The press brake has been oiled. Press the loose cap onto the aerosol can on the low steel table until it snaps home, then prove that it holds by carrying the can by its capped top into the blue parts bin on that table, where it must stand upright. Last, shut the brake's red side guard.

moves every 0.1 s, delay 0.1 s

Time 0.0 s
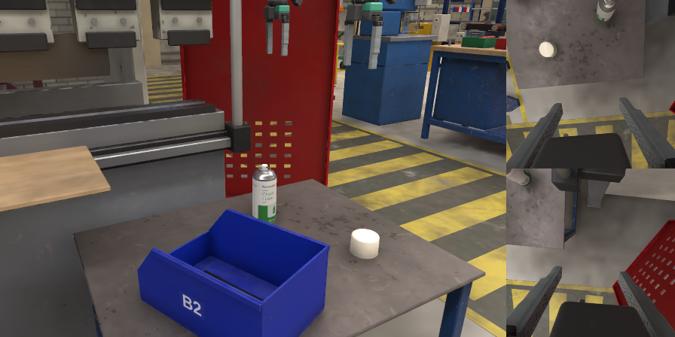C521 R517534596500600500451500587080e552430622 L564534513500600500451500587080e596426534

hold
B500502497
B499507488
B498514475
B497521462
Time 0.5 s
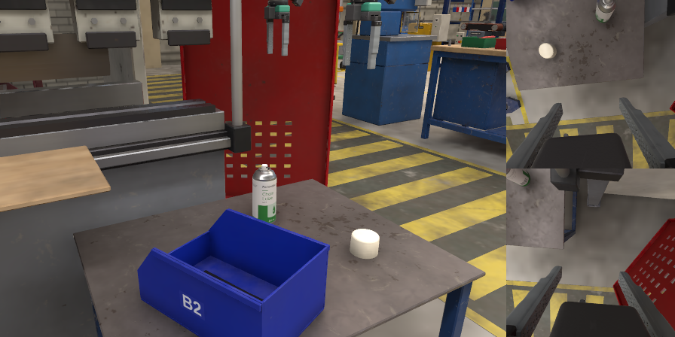C521 R517534597500600500453500588080e553430622 L563534513500600500453500588080e596426534

B497527450
B497533440
B496538432
B496541426
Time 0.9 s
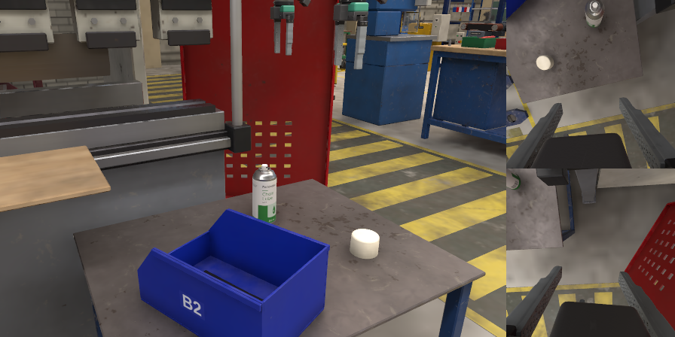C521 R523534603500600500467500594080e561430622 L555534513500600500467500594080e592426530

B496543422
B496545420
B496545420
B496543422
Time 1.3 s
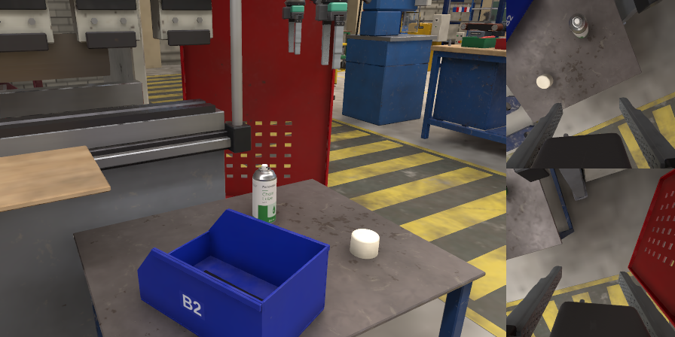C521 R533534611500600500489500599080e574430621 L545534515500600500489500599080e584426523

B497541427
B497537433
B497532442
B497526452
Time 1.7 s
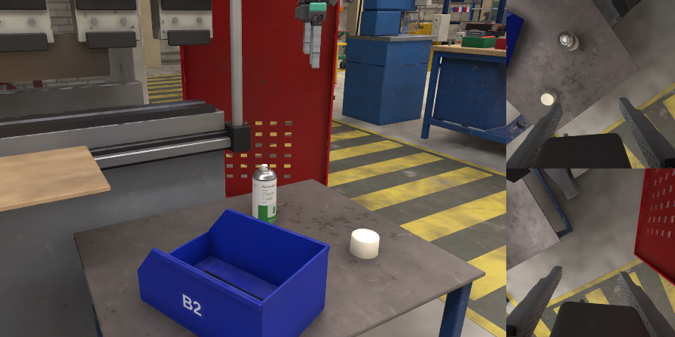C521 R544534615500600500510500600080e586430616 L535534519500600500510500600080e575426519

B497520463
B498514475
B499507488
hold
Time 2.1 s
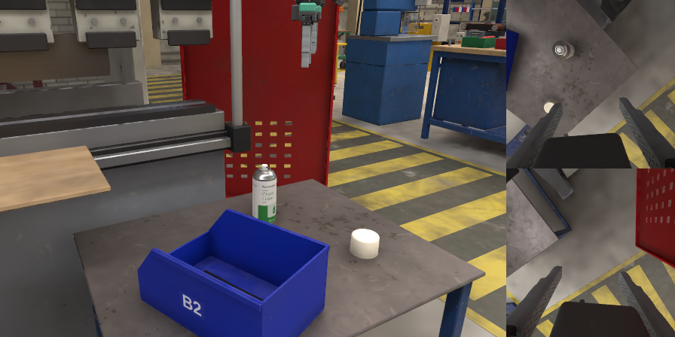C521 R549534616500600500519500598080e592430613 L531534522500600500520500598080e570426518

hold
hold
hold
L498512490499496505500
L497523480499492509500e528533488
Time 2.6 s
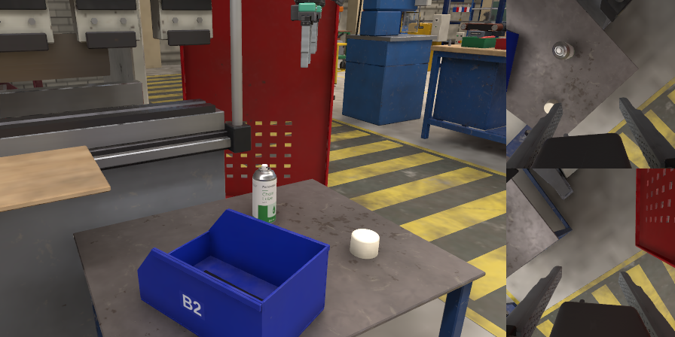C521 R549534616500600500519500598080e593430613 L531534522500600500519500598080e570426517

L501526474499490511500e548550484
L505519474499491510500e553548486
L507514476499492510500
L510512474498491511500
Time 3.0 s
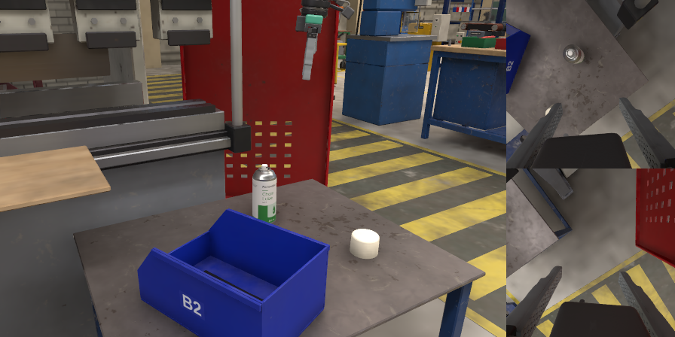C521 R549534616500600500520500598080e593431613 L532542513488599498508503600080e587442512

L515511468498489513500
L521508462498488515500
Re497497500 L526503459498487517500
L528498460498486517500
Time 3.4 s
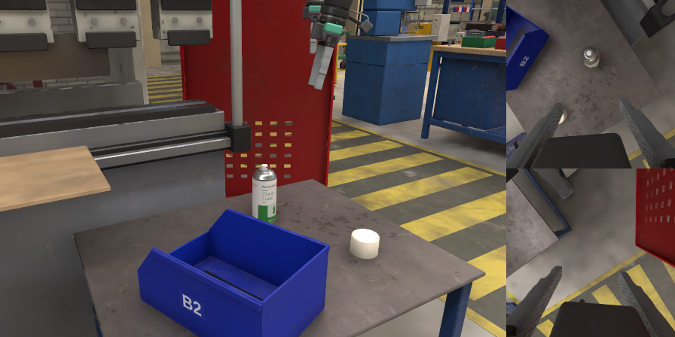C521 R549534616500600500520500598080e593431613 L536546503475597494496505600080e601450509

L530495462497486517500
L530492463497486517500
L532490465496486517500
L532488467496486517500
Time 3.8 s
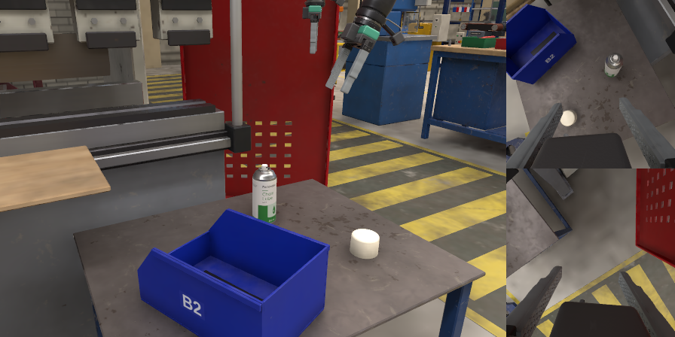C521 R549534616500600500520500598080e592430613 L547544489457589486478505597080e623456508

L533487469496486516500
L533487471495486516500
L534487472495485515500
L533489475494485514500
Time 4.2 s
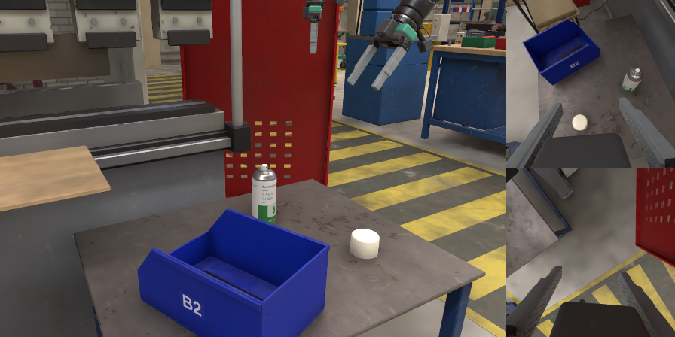C521 R549534616500600500520500598080e592430613 L559540478443578473460502592080e639455514

L531490477494486513500
L525493483495489510500
L516496489497493505500
hold
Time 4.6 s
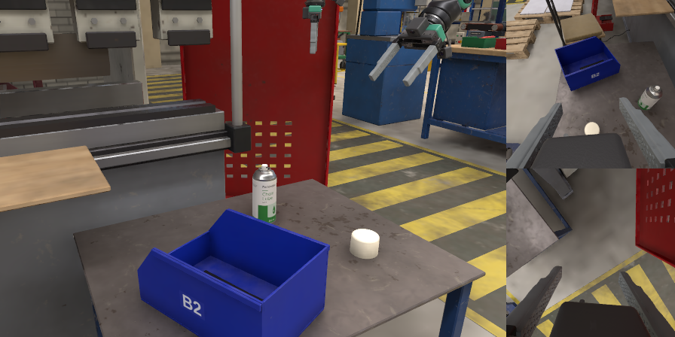C521 R549534616500600500520500598080e592430613 L570536470437566458445500583080e646453520

hold
hold
L500500500500500500500
R500501500
R500503500e500504500 L500503500e500503500
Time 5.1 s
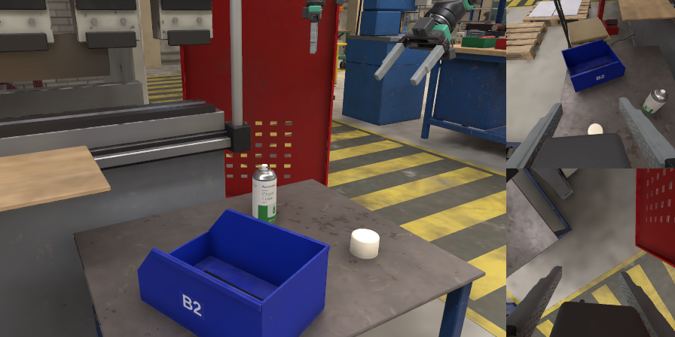C521 R549534616500600500520500598080e592430613 L572536469437564456443500582080e646453521

R500507500e500507500 L500507500e500507500
R500512500e499512500 L500512500e500513500
R499516500e500517500 L500516500e500517500
R500521500e500521500 L500521500e500521500
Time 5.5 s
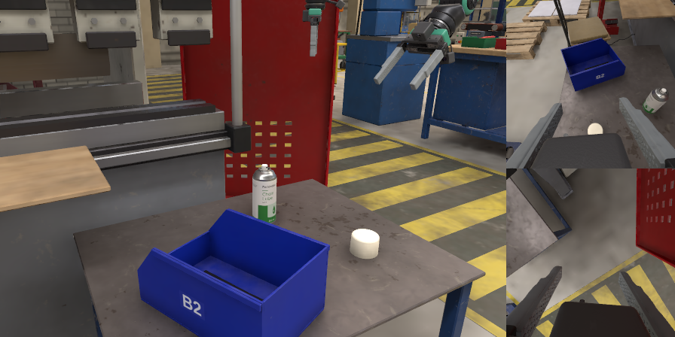C521 R549537616500600500520500598080e593432613 L572539469437564456443500582080e646455521

R499525500e502526500 L500525500e499524500
R500529500e503530500 L500528500e498526499
R499533500e505532500 L500532500e496528498
R500532500e503530500 L500531500e497527498
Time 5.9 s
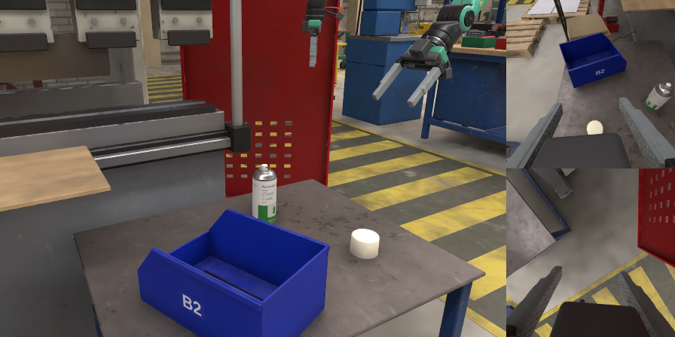C521 R549548616499600500520500598080e594444612 L572550469437564456443500582080e646466521

R499530500e502528500 L500529500e498527499
R498527500e500526500 L500526500e500526500
R498528500e500527500 L500527500e499527500
R499528500e500527500 L500527500e499527500
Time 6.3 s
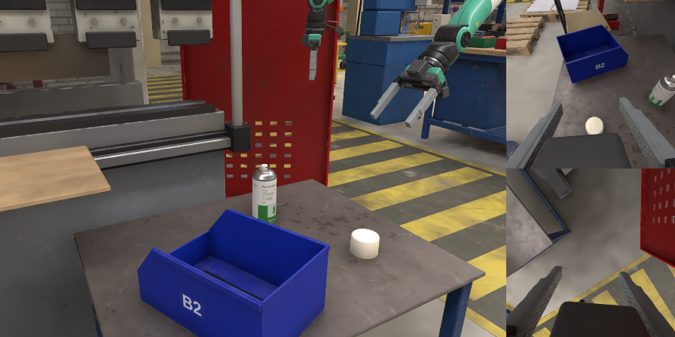C521 R549558616499600500520500598080e594454612 L572560469437564456443500582080e645477521

R499529500e500527500 L500527500e499527500
R499528500e500527500 L500526500e500526500
R498528500e500527500 L500527500e500526500
R499528500e501527500 L500527500e499527500
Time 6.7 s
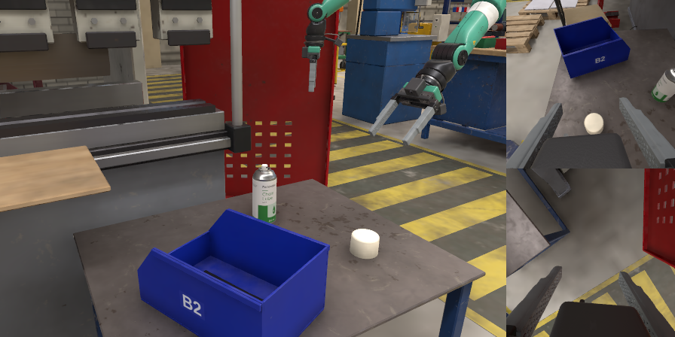C521 R550568616499600500520500598080e594464612 L572570469437564456443500582080e646487521

R499529500e501527500 L500528500e499527499
R499529500e501527500 L500527500e499527499
R499529501e500527500 L500527500e499527499
R498528501e500527500 L500527500e499527500
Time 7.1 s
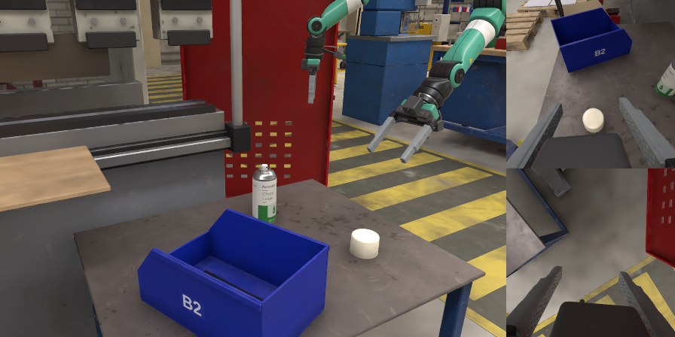C521 R550579616499600500520500598080e594474612 L572580469437564456443500582080e645497521

R498528500e500527500 L500527500e499527500
R498528500e500527500 L500527500e499527500
R499528500e500526500 L500526500e500526500
R499528500e500527500 L500527500e499527500
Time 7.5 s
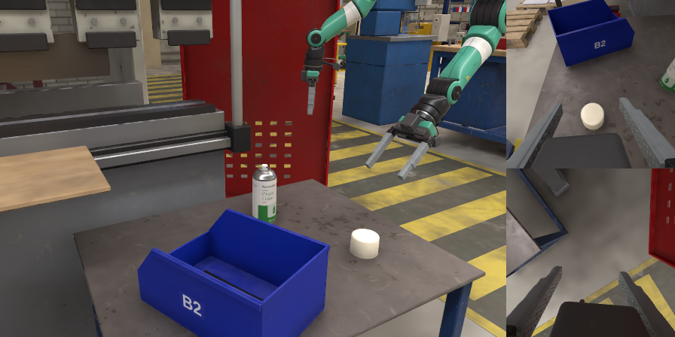C521 R549587616499600500520500598080e594482612 L572589469437564456443500582080e645504521

R499527500e500526500 L500527500e500526500
R499528500e500527500 L500527500e499527500
R499529500e501527500 L500527500e499527499
R499529500e501527500 L500528500e499527499
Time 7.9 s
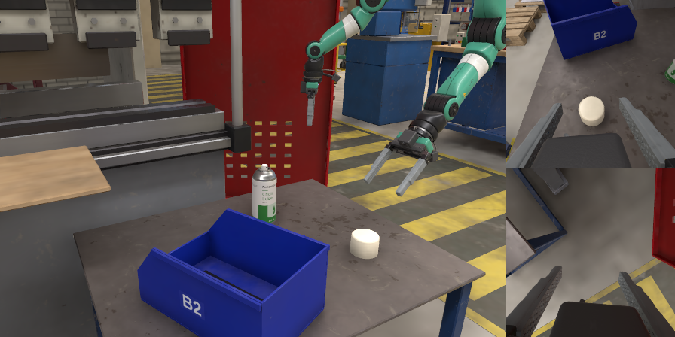C521 R549598616499600500520500598080e594494612 L572600469437564456443500582080e645517521

R499528500e501527500 L500527500e499527500
R498528500e500527500 L500527500e499527500
R498527500e500526500 L500526500e500526500
R499525500e498525500 L501524500e502526501
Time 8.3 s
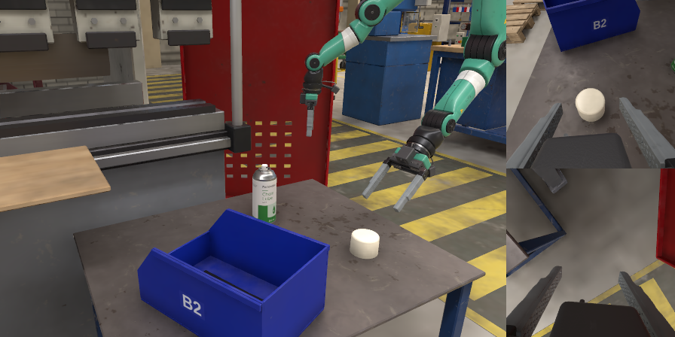C521 R549607616499600500520500598080e594502612 L572609469437564456443500582080e645524521

R499521500e495520501 L500520500e504524503
R499516500e496514500 L500515500e503518502
R500510500e498509500 L500510500e501512501
R500505500e500505500 L500506500e500505500
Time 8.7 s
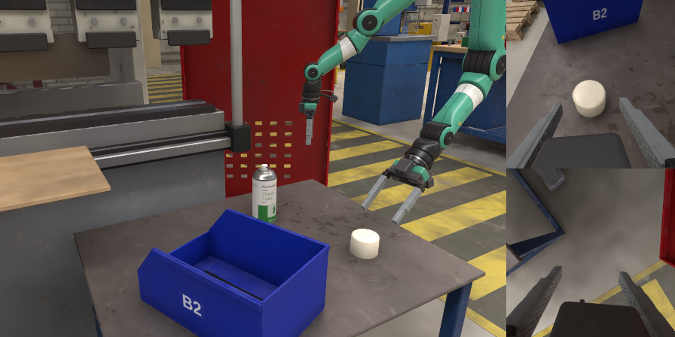C521 R549614616500600500520500598080e593510613 L572616469437564456443500582080e646533521

hold
hold
hold
L493510493500499500500
L484520486
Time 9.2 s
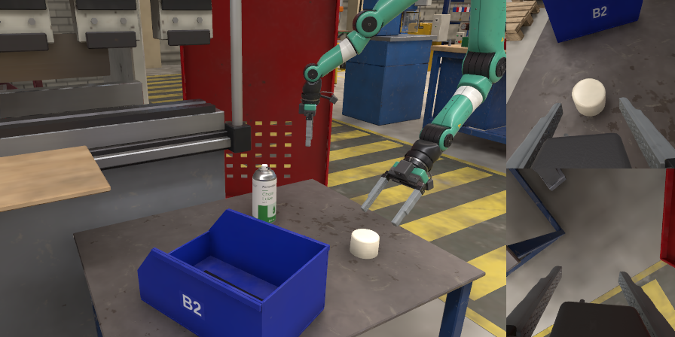C521 R549615616500600500520500598080e592511613 L572616469437564456443500582080e646534521

L476528480
L475529481
L480526485
L485520489
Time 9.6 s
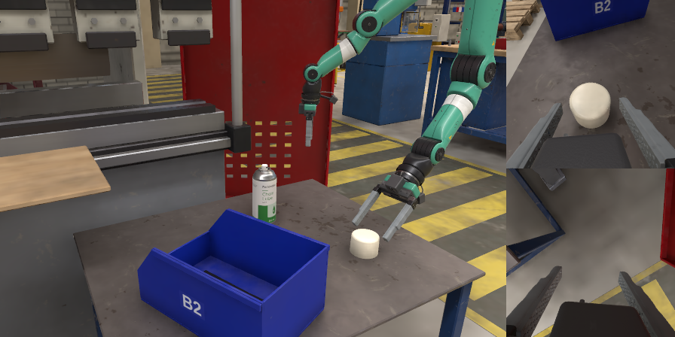C521 R549615616500600500520500598080e592511613 L563626462437564455442500581080e629537509

L492512494
hold
hold
hold
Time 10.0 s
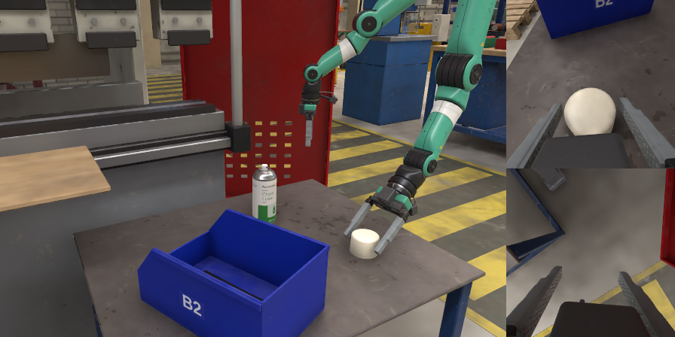C521 R549615616500600500520500598080e592511613 L560630460438564455442500581080e622536504

hold
L500500500500500500460
L500500500500500501460
L500500500500500501460
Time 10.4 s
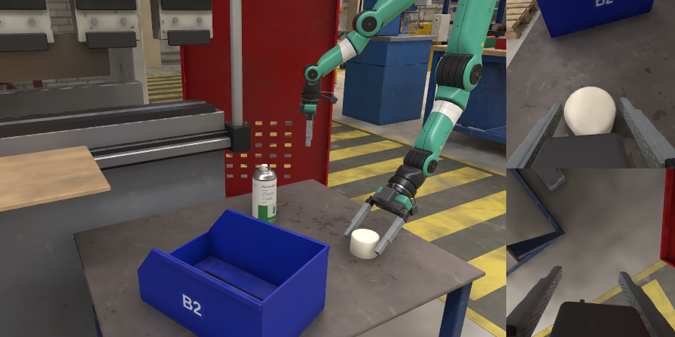C521 R549615616500600500520500598080e592511613 L561630460438564455442500581080e622536504

L500500500500500500460
L500500500500500500460
L500500500500500500490
L499499500500500500490
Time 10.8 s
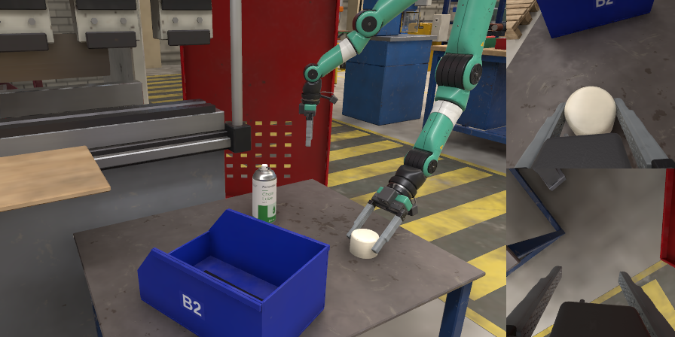C521 R549615616500600500520500598080e592511613 L561630460437564455442500581065e622536504

L497489502500501500490
L494478504500502500500
L491468508500504500500
L481461514500507500500
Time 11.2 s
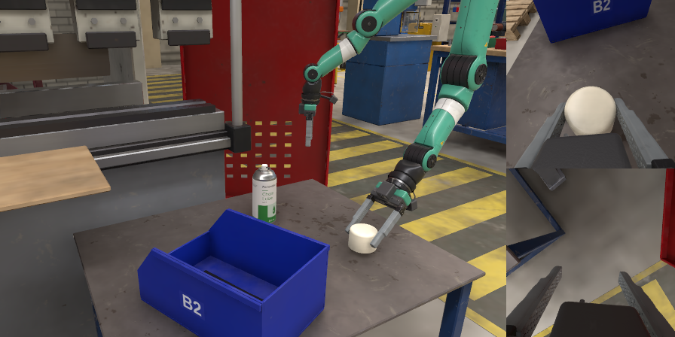C521 R549615616500600500520500598080e592511613 L559625461437564456443500582065e627537508

L470456521500511500500
L460457528500514501500
L456460532500515501500
L454463534500515501500
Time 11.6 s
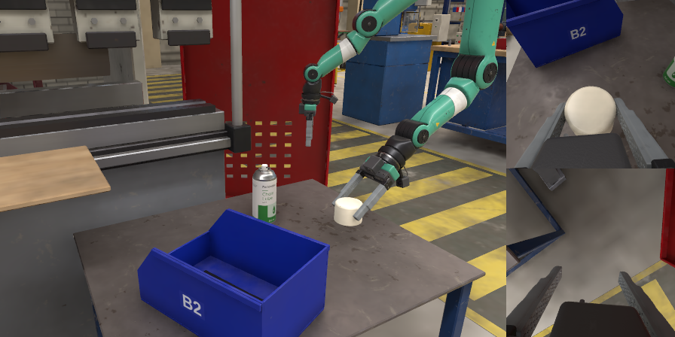C521 R549615616500600500520500598080e592511613 L549611468432565465454500589065e636537513

L453464534500514501500
L453465534500514501500
L453466534500513501500
L452469534501513500500
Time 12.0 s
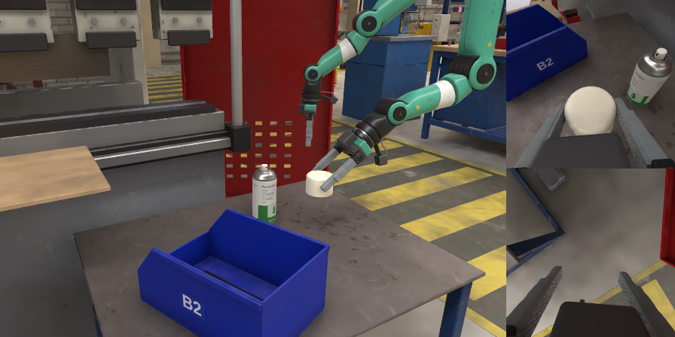C521 R549615616500600500520500598080e592511613 L530596482426564478472501596065e632537510

L451473535501512500500
L450479536501512500500
L450485537500511501500
L453492535500510500500
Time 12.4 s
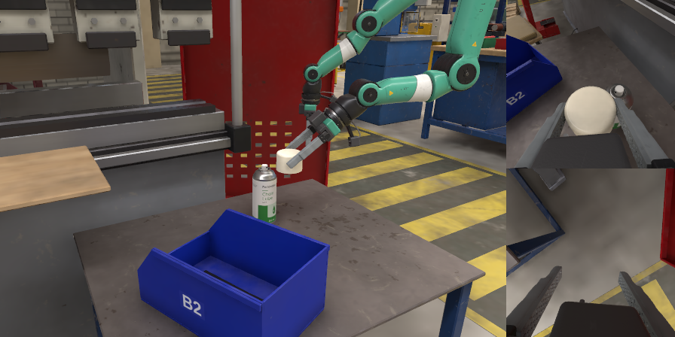C521 R549615616500600500520500598080e592511613 L512588495424564490487500599065e619536508

L459496530500509500500
L474498519
L489500509
hold
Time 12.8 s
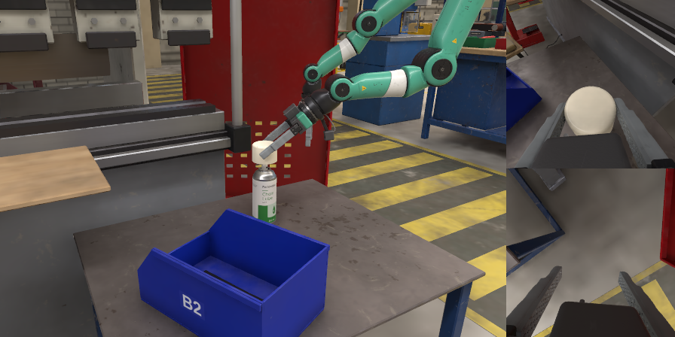C521 R549615616500600500520500598080e592511613 L501587503424564496494500600065e609534509

hold
L500500499
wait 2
L500500499
hold
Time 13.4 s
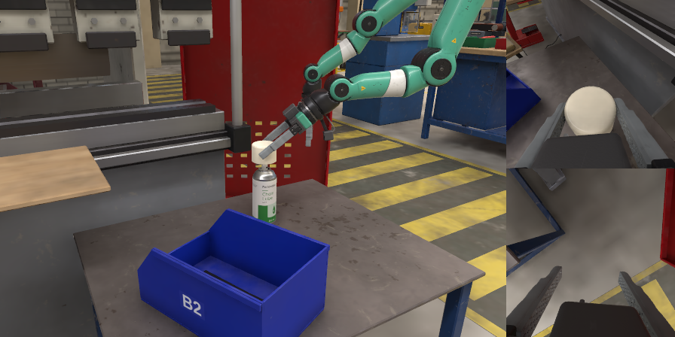C521 R549615616500600500520500598080e592511613 L501587503424564496494500600065e608534509

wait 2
L501507500
L501515499
L502522499
L501524500
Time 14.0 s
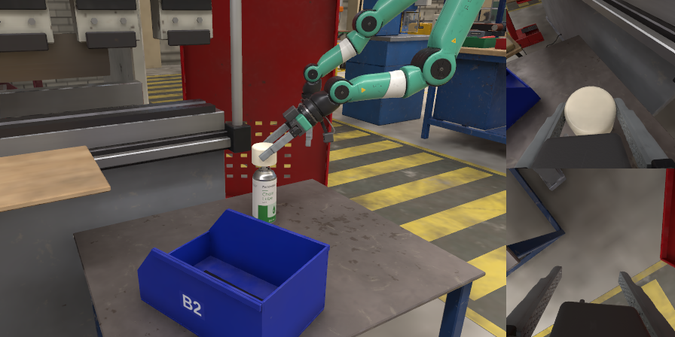C521 R549615616500600500520500598080e592511613 L502590502423564496494500600065e607533508

L501522500
L501519501
L502515500500500499500
L503513500500500498500
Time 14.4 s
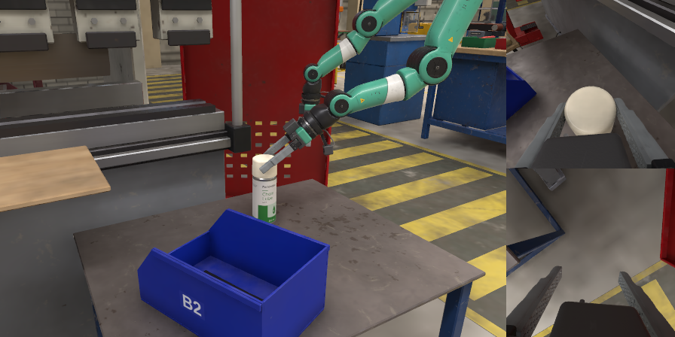C521 R549615616500600500520500598080e592511613 L502597502423564496494500600065e605532508

L504513500
L504511500
L503504500500500498500
L502494500500500499500
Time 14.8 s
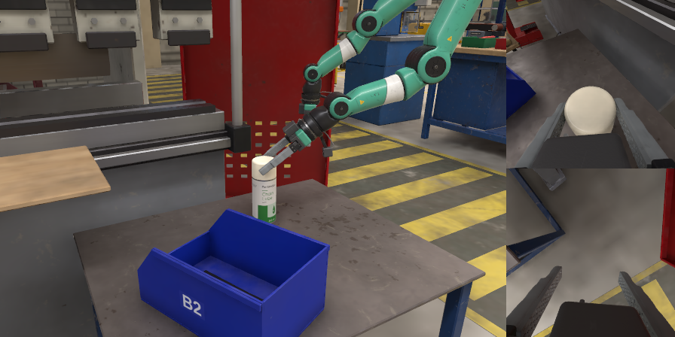C521 R549615616500600500520500598080e592511613 L501598502423564496494500600065e605532508

L500478500
L499463500
L498467500
L499482500
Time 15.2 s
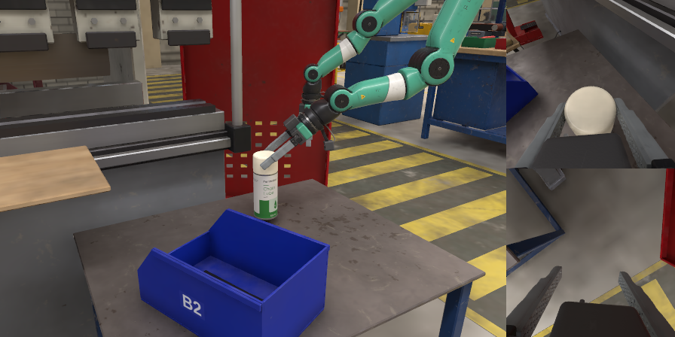C521 R549615616500600500520500598080e592511613 L502592502424565496494500600064e607533509

L500494500
hold
hold
L500499500
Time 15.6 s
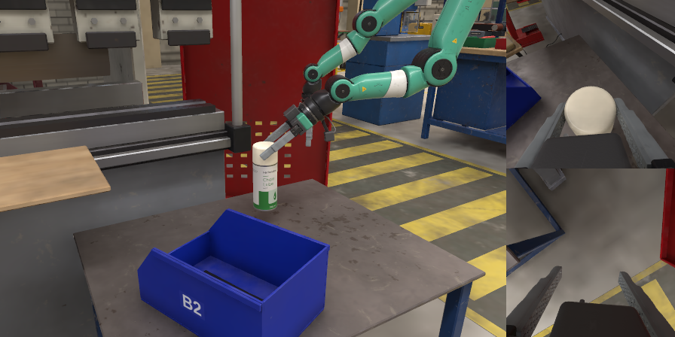C521 R549615616500600500520500598080e592511613 L502587502424565496494500600064e608534509

hold
R500495500e501496500 L500494500e501495500
R500486500e501488500 L499485500e501486500
R500478500e500478500 L499477500e500478500
R500475500e500475500 L499475500e500475500
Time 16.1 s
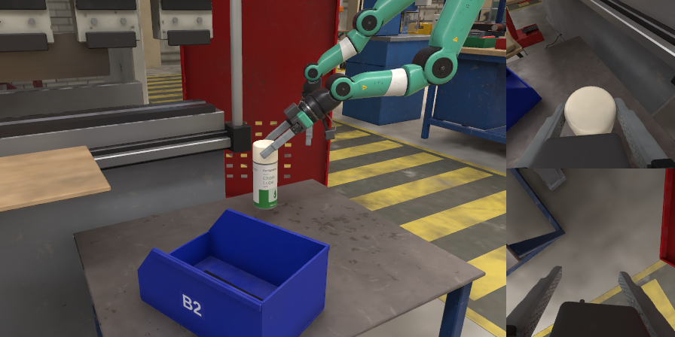C521 R549612616500600500520500598080e592507613 L502584502424564496494500600064e609530509

R500478500e501478500 L500478500e501478500
R500486500e501487500 L500486500e500485500
hold
hold
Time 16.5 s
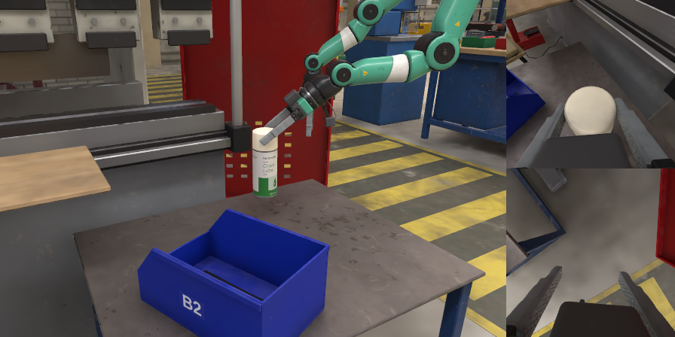C521 R549605616500600500520500598080e593501613 L502577503424564496494500600064e608524509

hold
hold
L500493483500496501500
L501486466500493501500
L501480449500489501500
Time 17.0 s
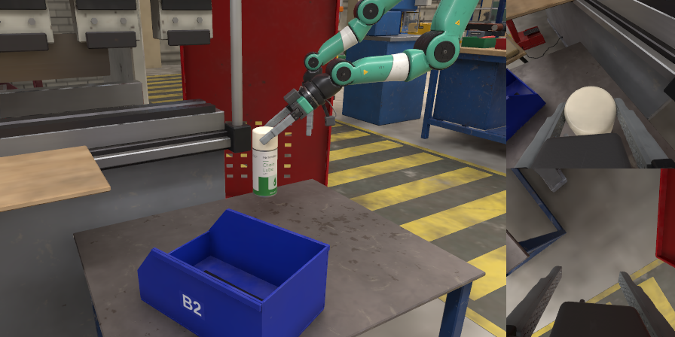C521 R549605616500600500520500598080e592501613 L502576500424564494492500600064e609524508

L501478443500488500500
L501477441499487500500
L501477440499487500500
L501477440499487500500
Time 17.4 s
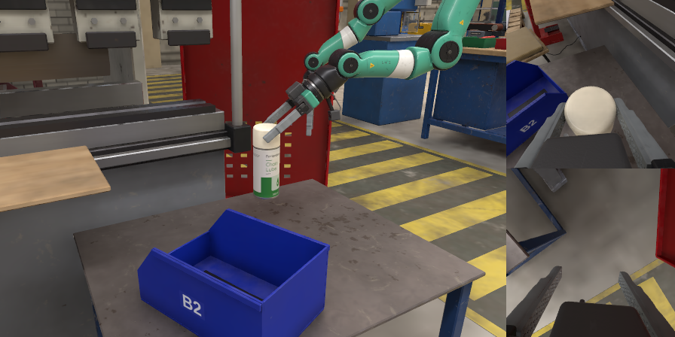C521 R549605616500600500520500598080e592501613 L502570482425564485479500598064e608523505

L501477440500487501500
L501478440500488501500
L502479440500488501500
L502482439499488500500
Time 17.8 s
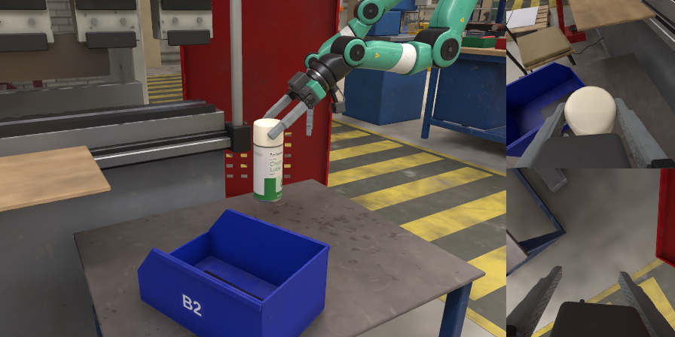C521 R549605616500600500520500598080e592501613 L503561458428564472463500593064e602521498

L501484439499488500500
L501487438500489500500
L501489438500489500500
L501490438500489500500
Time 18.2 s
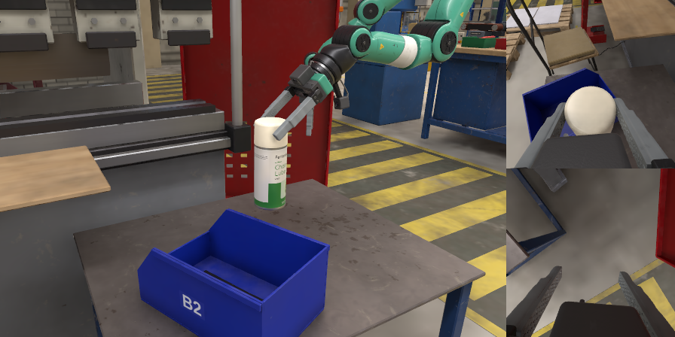C521 R549605616500600500520500598080e592501613 L503556438433564462451500587064e598517491

L501490438499490500500
L501490439500491500500
L501490439500491500500
L501490443500492500500
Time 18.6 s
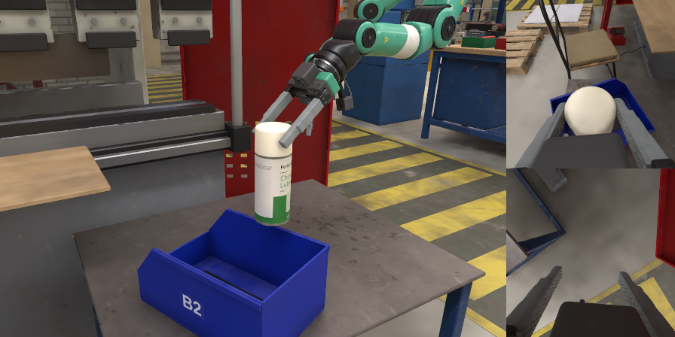C521 R549605616500600500520500598080e593501613 L504553415438564454441500581064e591509480

L501491450500493500500
L501494468500495500500
hold
hold
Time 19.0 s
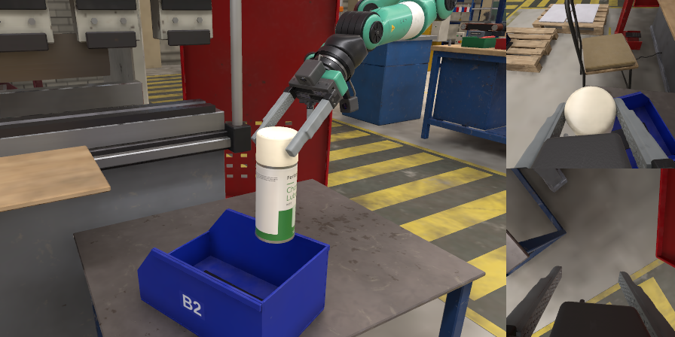C521 R549605616500600500520500598080e593501613 L504550396442564449433500575064e583493467

hold
L499499500
hold
R500503500 L499502500e500502500
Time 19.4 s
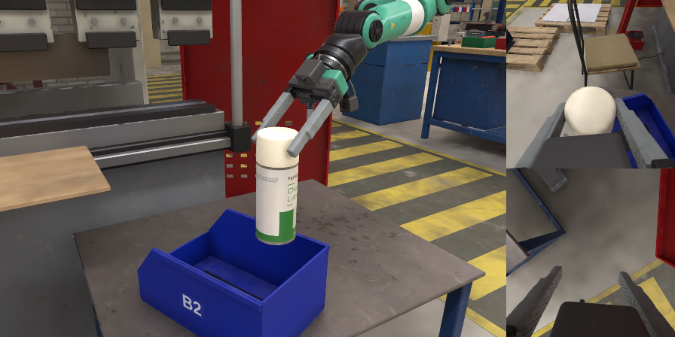C521 R549605616500600500520500598080e593501613 L504550396443564449433500574064e583493467

R500508500e500509500 L499508500e500509500
R500516499e499515500 L500515500e500516500
R500522500e500521500 L500521500e500522500
R499528500e504528500 L499527499e499522499
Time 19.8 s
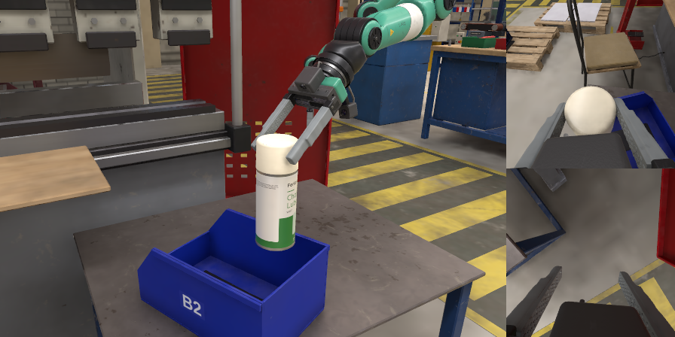C521 R549609616500600500520500598080e593504613 L504554396443564449433500574064e583495467

R499532500e505531500 L499530499e498521498
R499532499e503530500 L499530499e498522498
R499530499e502528500 L500528500e499524499
R498528500e500527500 L500526500e500527500
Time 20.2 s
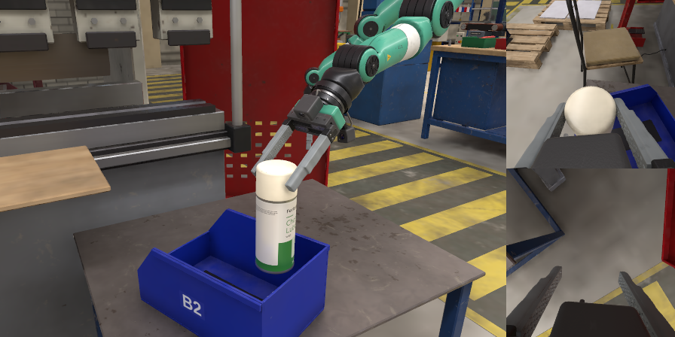C521 R550620616499600500520500598080e594514612 L504565396443564449433500574064e582503467

R498529500e501527500 L500526500e500526500
R498528500e500527500 L500526499e500527500
R498527500e500526500 L499525499e501528500
R498527500e500526500 L499525499e501528500
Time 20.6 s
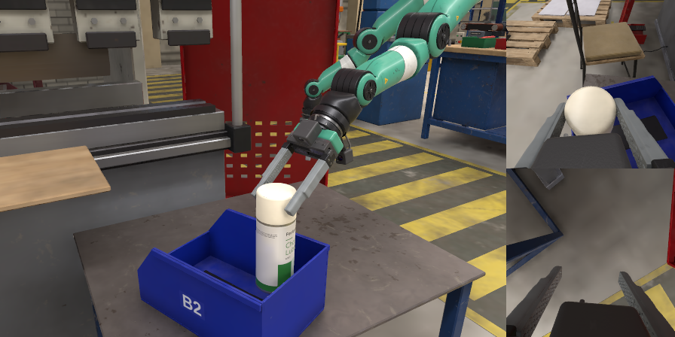C521 R550630616499600500520500598080e594524612 L504575396443564449433500574064e582513467

R498528500e500527500 L499526500e501528500
R499529500e501527500 L500527500e500526500
R499529499e501527500 L500526500e500527500
R498528499e501527500 L500526500e500527500
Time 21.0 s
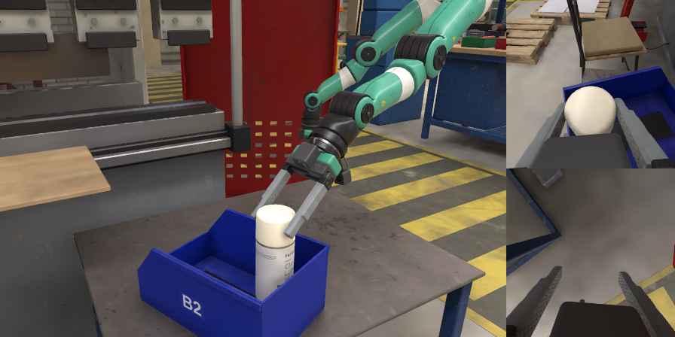C521 R550641616499600500520500598080e594537612 L504586396443564449433500574064e582526467

R498526499e499526500 L499524500e502529501
R498521500e495521500 L500520499e503533503
R499515500e495514501 L500513499e503524502
Re497506500 Le502513501
